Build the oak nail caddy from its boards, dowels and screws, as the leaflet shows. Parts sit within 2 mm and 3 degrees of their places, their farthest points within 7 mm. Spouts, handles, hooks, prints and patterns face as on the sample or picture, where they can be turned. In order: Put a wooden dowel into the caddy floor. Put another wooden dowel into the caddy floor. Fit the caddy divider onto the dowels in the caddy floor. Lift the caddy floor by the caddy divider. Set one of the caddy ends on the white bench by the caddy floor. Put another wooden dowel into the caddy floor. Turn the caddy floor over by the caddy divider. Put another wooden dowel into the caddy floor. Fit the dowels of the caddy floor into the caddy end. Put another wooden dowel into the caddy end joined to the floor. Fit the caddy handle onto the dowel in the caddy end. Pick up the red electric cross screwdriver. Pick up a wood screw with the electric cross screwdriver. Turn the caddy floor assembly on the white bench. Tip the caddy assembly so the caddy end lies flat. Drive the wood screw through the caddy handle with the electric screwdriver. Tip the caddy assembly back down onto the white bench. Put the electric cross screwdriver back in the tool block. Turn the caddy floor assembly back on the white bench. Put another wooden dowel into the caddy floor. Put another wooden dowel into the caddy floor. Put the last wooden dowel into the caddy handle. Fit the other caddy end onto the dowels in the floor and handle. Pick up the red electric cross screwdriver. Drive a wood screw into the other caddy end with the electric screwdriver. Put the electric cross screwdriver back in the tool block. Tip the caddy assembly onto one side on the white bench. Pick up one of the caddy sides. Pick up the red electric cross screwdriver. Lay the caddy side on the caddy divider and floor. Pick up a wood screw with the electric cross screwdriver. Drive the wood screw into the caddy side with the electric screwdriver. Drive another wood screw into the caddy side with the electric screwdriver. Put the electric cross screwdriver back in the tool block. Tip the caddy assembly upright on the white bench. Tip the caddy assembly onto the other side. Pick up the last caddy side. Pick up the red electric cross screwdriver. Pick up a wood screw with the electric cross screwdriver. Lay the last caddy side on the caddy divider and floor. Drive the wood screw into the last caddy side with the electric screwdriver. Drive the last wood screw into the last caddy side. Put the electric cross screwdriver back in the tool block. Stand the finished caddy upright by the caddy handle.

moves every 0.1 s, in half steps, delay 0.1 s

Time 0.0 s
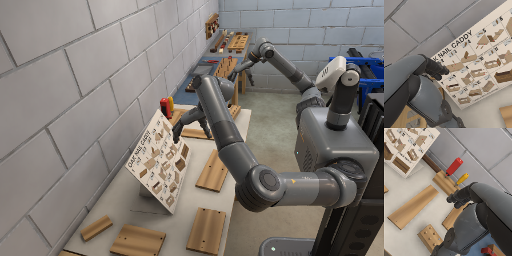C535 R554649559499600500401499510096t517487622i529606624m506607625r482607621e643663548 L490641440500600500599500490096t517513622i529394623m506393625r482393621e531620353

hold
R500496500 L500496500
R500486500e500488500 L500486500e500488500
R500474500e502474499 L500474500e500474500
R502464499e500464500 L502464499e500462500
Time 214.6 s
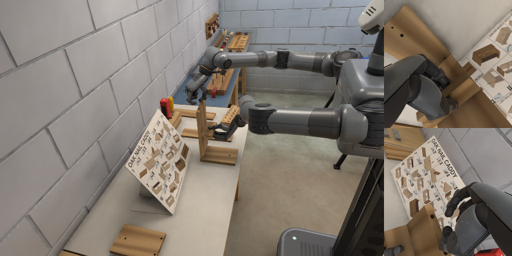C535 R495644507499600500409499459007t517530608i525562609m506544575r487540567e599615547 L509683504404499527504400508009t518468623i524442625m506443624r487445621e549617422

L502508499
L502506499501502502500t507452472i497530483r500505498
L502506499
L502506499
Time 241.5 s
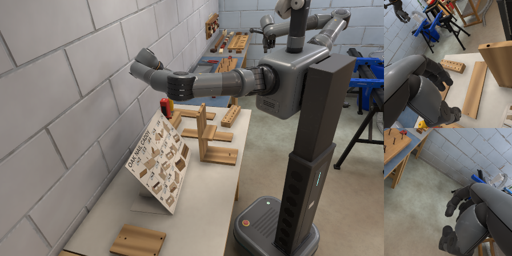C535 R604637640500600500545500589006t517530608i525563609m506544575r487540566e682589596 L466641532499600501413500450042t517482623i526424624m506424624r485424621e483595449

L494502500 B500500542
R496500499 B500500548
L501498496500498500500 B500500554
B500500561
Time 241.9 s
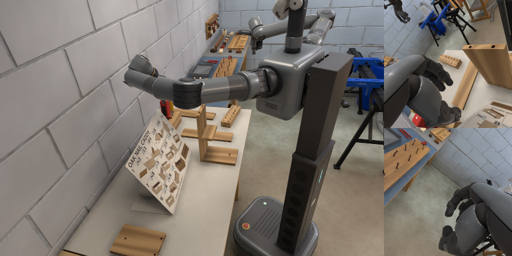C535 R580637638500600500531500595006t517530608i525563609m506544575r487540566e664590608 L461641510499600501423500437042t517482623i526424624m506424624r485424621e492595429

B500500567
L499502498 B500500571
B500500575
B500500578
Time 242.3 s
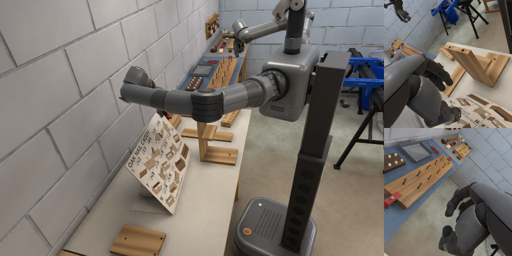C535 R551638630500600500510500599006t517530608i525563609m506544575r487540566e639590618 L461641479499600500438500422042t517482623i526424624m506424624r485424621e509595407

B500500581
R501498497 L504498498 B500500583
B500500583
R500500500 B500500582
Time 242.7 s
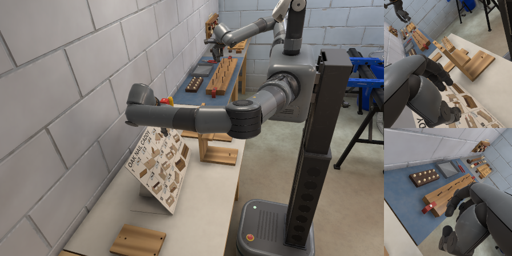C535 R519637612500600500485500599006t517530608i525563609m506544575r487540566e607590623 L470641444499600500459500409042t517482623i526424624m506424624r485424621e534595386

B500500581
B500500579
B500500576
B500500572
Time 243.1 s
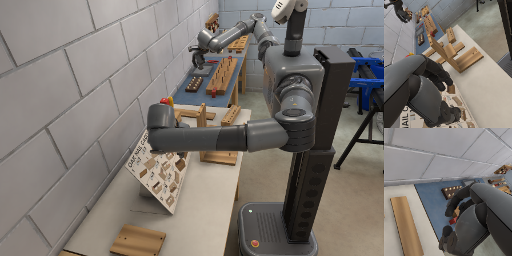C535 R494637589500600500462500593006t517530608i525563609m506544575r487540566e577590620 L486641414499600500482500402042t517482623i526424624m506424624r485424621e562595372

B500500567
B500500561
L500500502 B500500554
R502500502 B500500548
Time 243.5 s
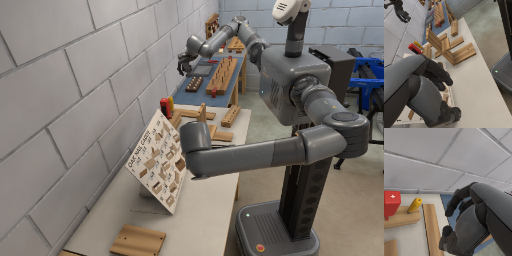C535 R478637566500600500445500584006t517530608i525563609m506544575r487540566e553590613 L504641393499600500501500400042t517482623i526424624m506424624r485424621e586595366

B500500540
L500498502 B500500533
R499500502 B500500525
L498500501 B500500517
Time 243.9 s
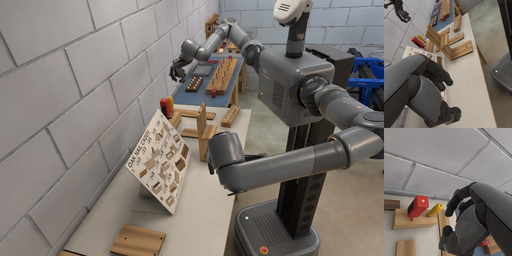C535 R471637552500600501437499577006t517530608i525563609m506544575r487540566e542590607 L515641383499600500512500401042t517482623i526424624m506424624r485424621e600595365

R501500504 L497500503500502500500 B501500508
hold
hold
hold
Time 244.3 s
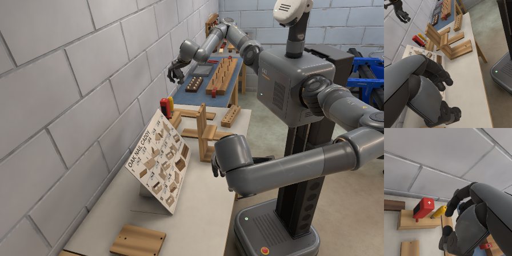C535 R470637550500600500436500576006t517530608i525563609m506544575r487540566e540589606 L516641382499600500512500401042t517482623i526424624m506424624r485424621e601595365

hold
hold
hold
hold
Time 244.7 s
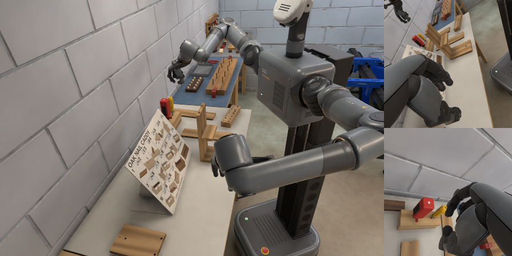C535 R470637551500600500436500577006t517530608i525563609m506544575r487540566e541589606 L516641382499600500512500401042t517482623i526424624m506424624r485424621e601595365

Ri500500501
Rt500496505i500505507m500500506r500500502
Rt499484513i501519515m500505523r500498515
Rt499468515i503534514m500527543r500511540
Rt500466510i503535507m500552543r497550552
Rt501472502i502522501m500558526r495566538
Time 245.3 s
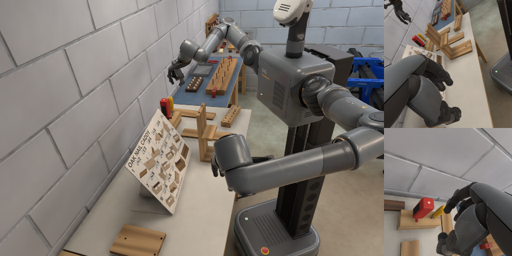C535 R470637551500600500436500577033t516515620i527582624m506549599r487538584e541589606 L516641382499600500512500401042t517482623i526424624m506424624r485424621e601595365

Ri501510498m500533507r495555514
Rm500518499r498523499
Rr499509498
hold
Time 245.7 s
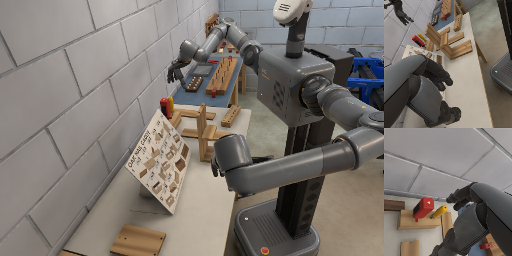C535 R470637551500600500436500577096t517488622i529605624m506602625r482603622e541589606 L516641382499600500512500401042t517482623i526424624m506424624r485424621e601595365

hold
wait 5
E497500
E479500
E452500
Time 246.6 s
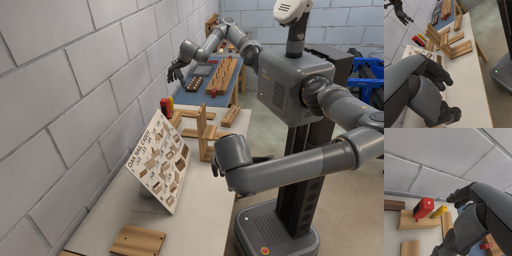C535 R470637551500600500436500577096t517488622i529606624m506607625r482607621e541589606 L516641382499600500512500401042t517482623i526424624m506424624r485424621e601595365

E428500
E423500
E440500
hold
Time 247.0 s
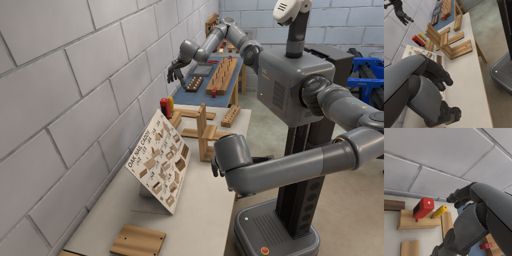C535 R470637551500600500436500577096t517488622i529606624m506607625r482607621e541589606 L516641382499600500512500401042t517482623i526424624m506424624r485424621e601595365

hold
hold
hold
hold
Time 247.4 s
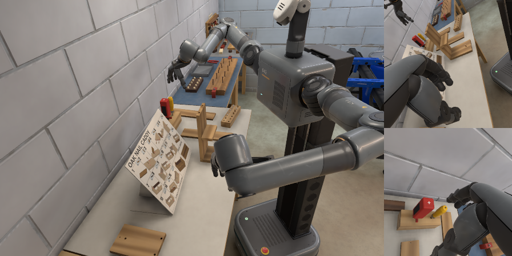C535 R470637551500600500436500577096t517488622i529606624m506607625r482607621e541589606 L516641382499600500512500401042t517482623i526424624m506424624r485424621e601595365

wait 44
R494500498500496500500t500510501i499492501m500495500r500495500
R484502497498492498500t500516501i499486501m500490500r501490500
R468504495496486498500t500516501i499486501m500488500r501488500
R452504494494478496500t499508500i499488500m500488500r501488500
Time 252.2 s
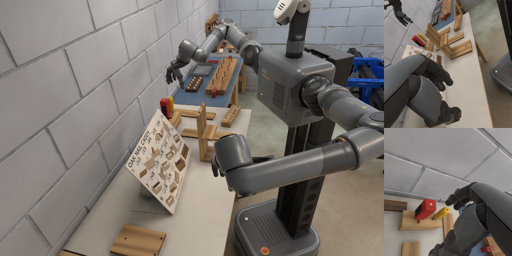C535 R468638550501600499432501574081t517499623i528595625m506600625r483600621e540590606 L516641382499600500512500401042t517482623i526424624m506424624r485424621e601595365

R440506491494472496500t500506500i500495500m500488500r501489500
R433508489492468496500t500504500i500496500m500495500r500495500
R431508489492468496500m500495500r500496500
R431506489492468496500t500505500i500497500m500501500
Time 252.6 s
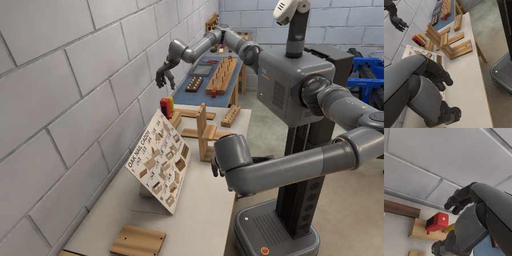C535 R455639548505600495418507557064t517507623i527587625m506588625r484588621e535596605 L516641382499600500512500401042t517482623i526424624m506424624r485424621e601595365

R431508489492466496500t499500500i500499500m500498500
R431510489492468496500t500499500r500499500
R436518493492474494500t500498500
R442530496492478492500
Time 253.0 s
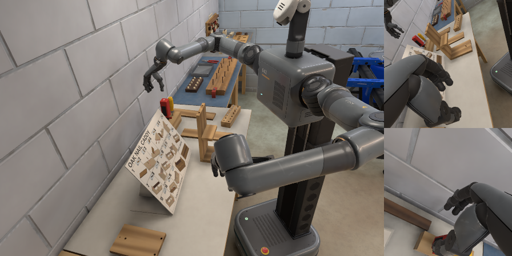C535 R438641545512599490407514533061t517508623i527585625m506587625r484587621e525607600 L516641382499600500512500401042t517482623i526424624m506424624r485424621e601595365

R452546502494486490500
R460558506496494490500
R470566507496498490500
R480568507496500492500
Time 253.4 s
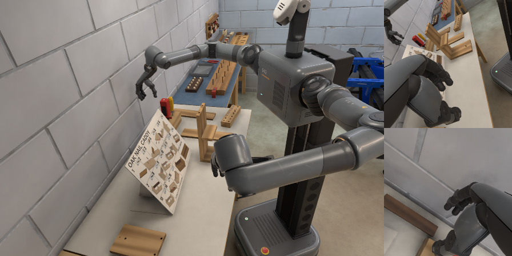C535 R429653546521597487406523526062t517508623i527585625m506586625r484586621e519615596 L516641382499600500512500401042t517482623i526424624m506424624r485424621e601595365

R490570504498500494500
R496568502500500496500e496518494
R500562502500500496500
R500552502498500496500
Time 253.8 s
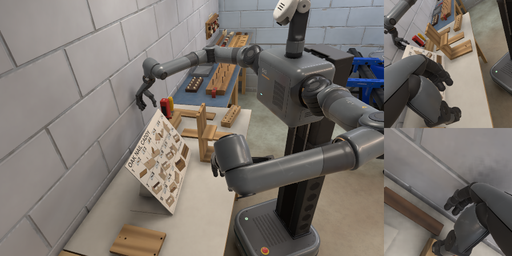C535 R428668547525596486407528525062t517508623i527585625m506586625r484586621e518619594 L516641382499600500512500401042t517482623i526424624m506424624r485424621e601595365

R500538500
R500522500
R500510500500500500500
hold
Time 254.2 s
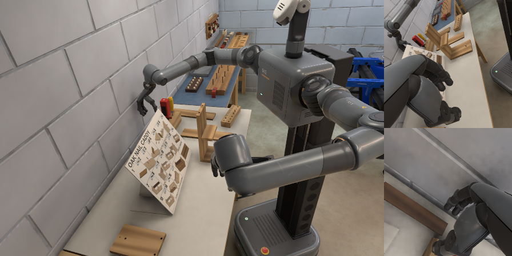C535 R428674547526595486408529525062t517508623i527585625m506586625r484586621e518622593 L516641382499600500512500401042t517482623i526424624m506424624r485424621e601595365

hold
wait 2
R500504500
R500512500
R500526500
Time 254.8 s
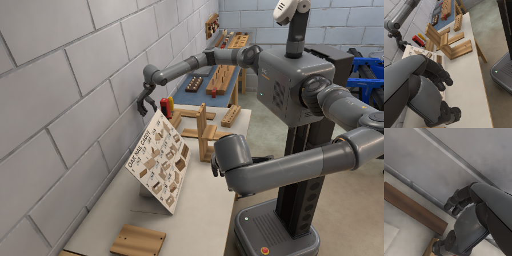C535 R428675547526595486408529525062t517508623i527585625m506586625r484586621e518622593 L516641382499600500512500401042t517482623i526424624m506424624r485424621e601595365

R498538500
R498548500
R498554500
R498558500500500502500
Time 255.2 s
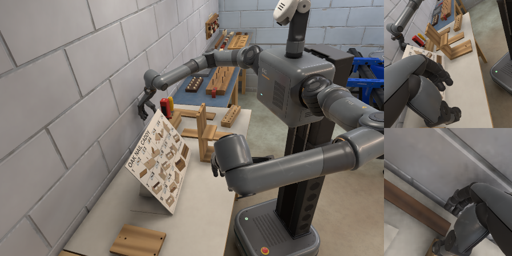C535 R427684547527595486408530525062t517508623i527585625m506586625r484586621e518627592 L516641382499600500512500401042t517482623i526424624m506424624r485424621e601595365

R496556500502500506500
R494554496502502508500
R490554494504502512500
R488554495505502518500
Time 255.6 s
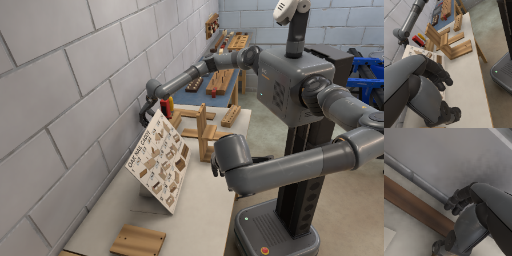C535 R426696546522597487407525526062t517508623i527585625m506586625r484586621e518632590 L516641382499600500512500401042t517482623i526424624m506424624r485424621e601595365

R488552493505500522500
R488546491507500522500
R488542489507502520500e506524490
R490536488505502518500
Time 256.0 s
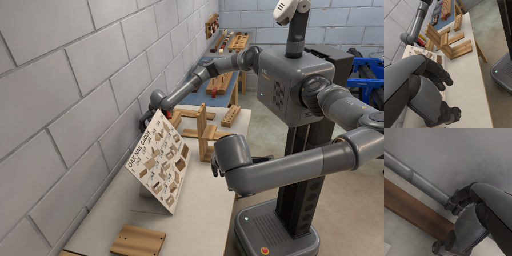C535 R423706545509599491405512527062t517508623i527585625m506586625r484586621e519638589 L516641382499600500512500401042t517482623i526424624m506424624r485424621e601595365

R492532488503500516500
R494530492502500512500
R496526494502502508500
R498524498
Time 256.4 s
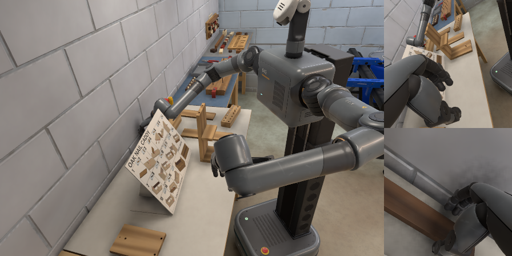C535 R420714543497600494404499528062t517508623i527585625m506586625r484586621e520644585 L516641382499600500512500401042t517482623i526424624m506424624r485424621e601595365

R500522498500500502500
R500518500
R502514498
R500510500
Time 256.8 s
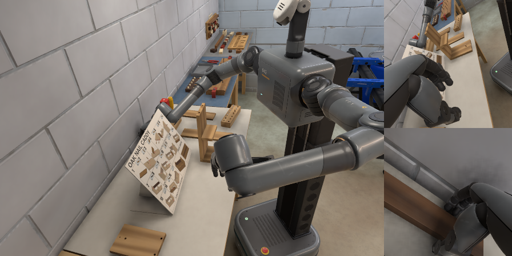C535 R420718542496600494404498529062t517508623i527585625m506586625r484586621e520646584 L516641382499600500512500401042t517482623i526424624m506424624r485424621e601595365

hold
R500502500
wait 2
Rt500506500i500495500m500495500r500495500
hold
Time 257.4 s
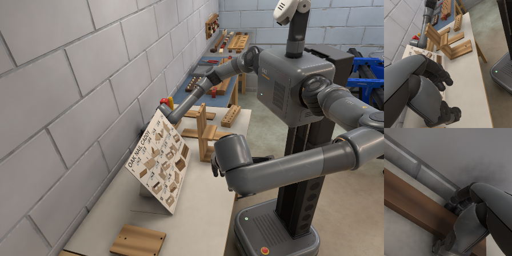C535 R420719542496600494404498529061t517508623i527585625m506586624r484586621e520646583 L516641382499600500512500401042t517482623i526424624m506424624r485424621e601595365

Rr500495500
Rt500505500i500495500m500495500r500495500
R500502502i500495500m500495500r500495500
Rt500504500i500495500m500495500r500495500
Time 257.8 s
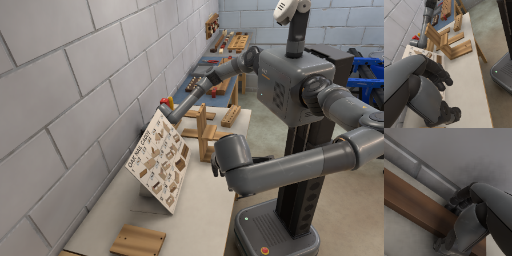C535 R420719542496600494404498529050t517513623i526579625m506580624r484580621e520646584 L516641382499600500512500401042t517482623i526424624m506424624r485424621e601595365

Rt500504500i500501500m500495500r500495500
Rt500504500m500495500r500495500
Rt500499500i500502500m500495500r500499500
Rt500507500i500495500m500499500r500499500
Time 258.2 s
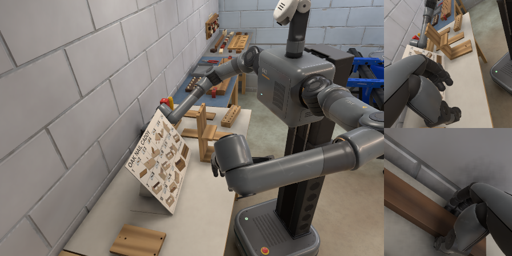C535 R420719542496600494404498529046t517514624i526578625m506576624r485575621e520646584 L516641382499600500512500401042t517482623i526424624m506424624r485424621e601595365

Rt501520497i499487498m500496499r500497499
Rt502532492i499482496m500493498r500496499
Rt502533491i499483496m500491498r500495499
Rt503534491i498481496m500490498
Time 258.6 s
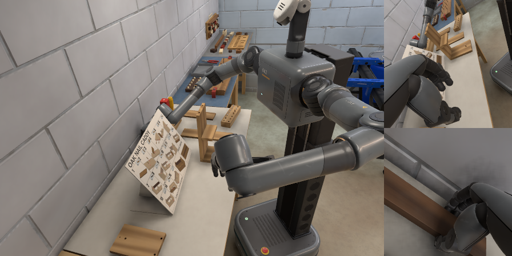C535 R420719542496600494404498529042t517517623i526575625m506575624r485575621e520646584 L516641382499600500512500401042t517482623i526424624m506424624r485424621e601595365

hold
hold
Rm500490497
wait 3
R500502500
hold
R500498500
R500494500
R500488500
R500480502
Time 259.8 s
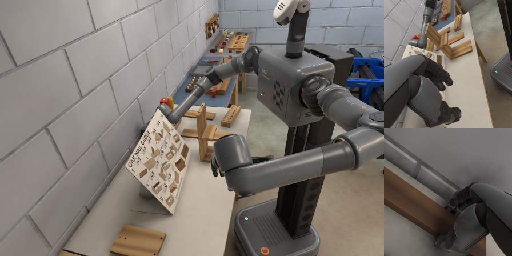C535 R420719542496600494404498529042t517517624i526575625m506575624r485575621e520646584 L516641382499600500512500401042t517482623i526424624m506424624r485424621e601595365

R502474504500500498500
R504466504498500494500
R504460508498498490500
R509454514495498484500e491460518
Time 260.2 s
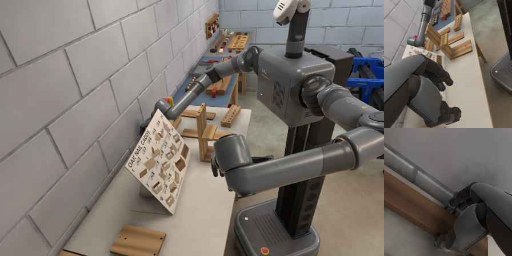C535 R420713543499600493404501529042t517516624i526575625m506575624r485575621e520643586 L516641382499600500512500401042t517482623i526424624m506424624r485424621e601595365

R511448514493500478500
R513444513493498476500
R512442511493498476500
R510442510493498478500
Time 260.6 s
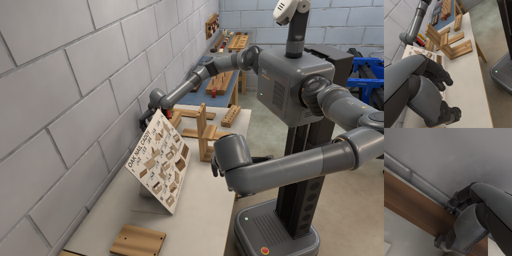C535 R424702546515598489405517527042t517516624i526575625m506575624r485575621e518635589 L516641382499600500512500401042t517482623i526424624m506424624r485424621e601595365

R508442508493498484500
R506442506496500488500
R504440506498500492500
R504440502
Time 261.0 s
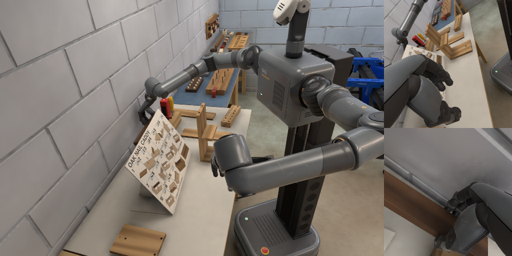C535 R426688547526595485408529525042t517517624i526575625m506575624r485575621e517627591 L516641382499600500512500401042t517482623i526424624m506424624r485424621e601595365

R502440500500500498500
R502440500
R502440500500500500500
R500440498500500502500
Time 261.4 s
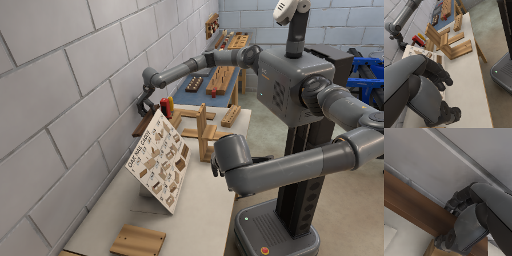C535 R426675547527595486408530525042t517517624i526575625m506575624r485575621e517623592 L516641382499600500512500401042t517482623i526424624m506424624r485424621e601595365

R500440500500500504500e500474506
R502440500500500504500e502470508
R502440498500500504500
R504440498502500504500
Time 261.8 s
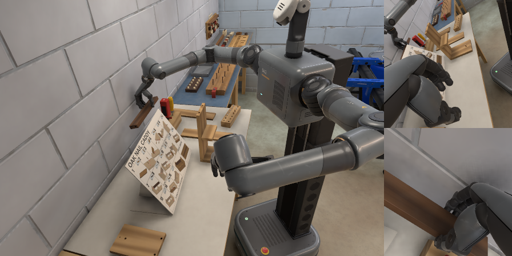C535 R427662547524596486407527525042t517517624i526575625m506575624r485575621e517617594 L516641382499600500512500401042t517482623i526424624m506424624r485424621e601595365

R508440498502500506500
R512444498502500506500
R518444495500502508500
R522444493500502508500
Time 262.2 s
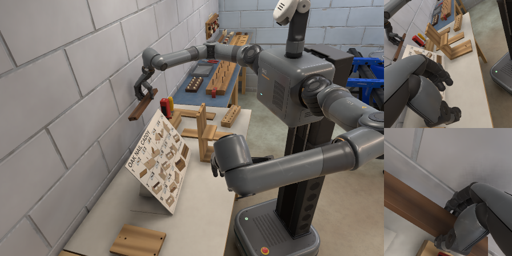C535 R429649546519597488406521526042t517517624i526575625m506575624r485575621e519612596 L516641382499600500512500401042t517482623i526424624m506424624r485424621e601595365

R524448493502500508500
R522452493502500508500
R516464495502500506500
R510476498
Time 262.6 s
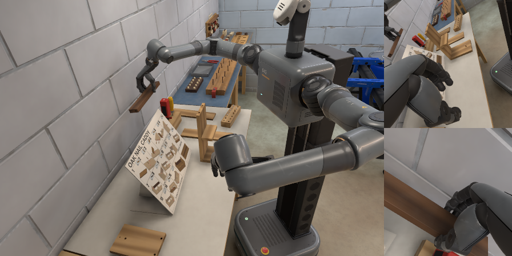C535 R433640545514599489405516527042t517516624i526575625m506575624r485575621e521609598 L516641382499600500512500401042t517482623i526424624m506424624r485424621e601595365

R506488498500500502500
hold
R500498500
hold
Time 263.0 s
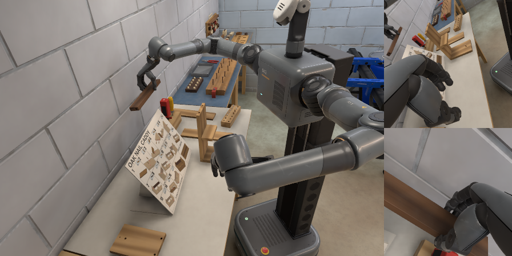C535 R434638545512599490405515527042t517516624i526575625m506575624r485575621e522608599 L516641382499600500512500401042t517482623i526424624m506424624r485424621e601595365

hold
B497500495
B489500482
L502498502 B479501463
R508494508 B470502446
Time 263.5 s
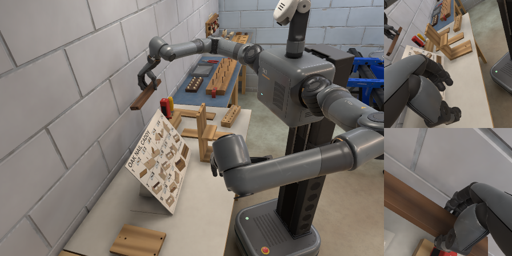C535 R437639550513599490406515530042t517517624i526575625m506575624r485575621e532608604 L514642385500600500509500400042t517482623i526424624m506424624r485424621e599595367

R511494513 L509492511 B465502438
L507494509 B465502441
B470502449
B477501463
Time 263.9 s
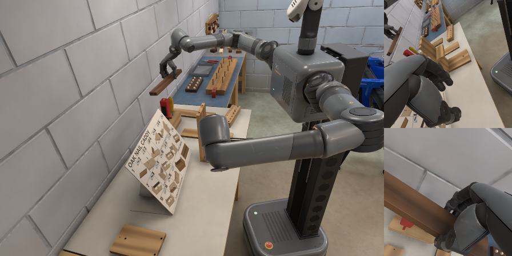C535 R467638585510599487413515547042t517516624i526575625m506575624r485575621e568607618 L512640408499600500491500400042t517482623i526424624m506424624r485424621e590595373

B488500482
R491502490 L493506492
L494504494
hold
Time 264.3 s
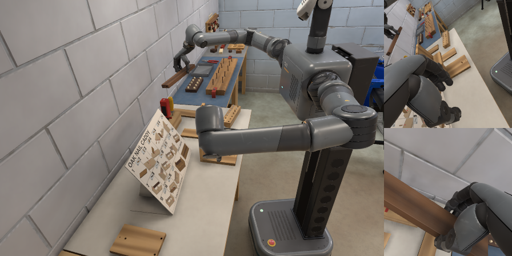C535 R475638591509599487415515551042t517516624i526575625m506575624r485575621e574608620 L512641413499600500486500401042t517482623i526424624m506424624r485424621e589595374

hold
hold
hold
hold
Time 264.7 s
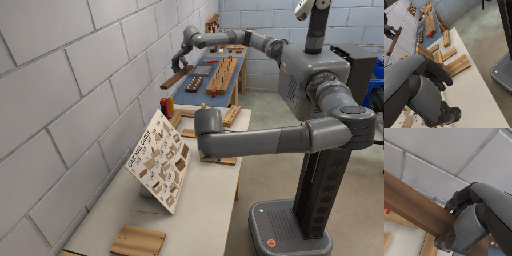C535 R475638591509599487415515551042t517516624i526575625m506575624r485575621e574608620 L512641412499600500486500401042t517482623i526424624m506424624r485424621e589595374

hold
hold
hold
R501494496501498502500
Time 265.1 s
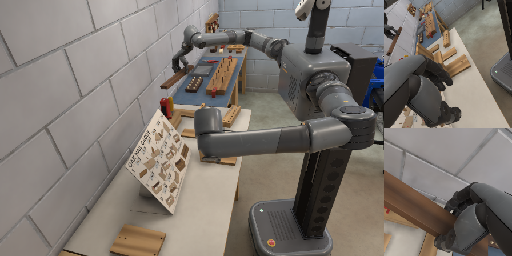C535 R474638591510599487415515551042t517516624i526575625m506575624r485575621e574608620 L511641412499600500486500401042t517482623i526424624m506424624r485424621e589595374

R497490490502494506500
R488484481504488511500
R483480472505482517500
R478474465507476521500
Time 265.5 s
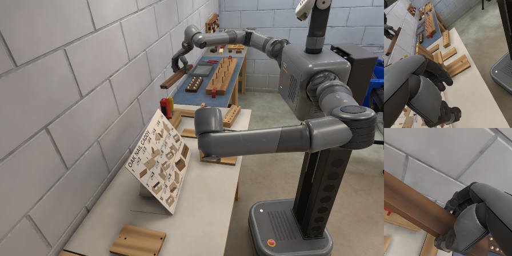C535 R473636588504599490411508546042t517516624i526575625m506575624r485575621e574608620 L511641413499600500486500401042t517482623i526424624m506424624r485424621e589595374

R478472463507474523500
R477470461506474525500
R477472459506474525500
R475472462507474523500
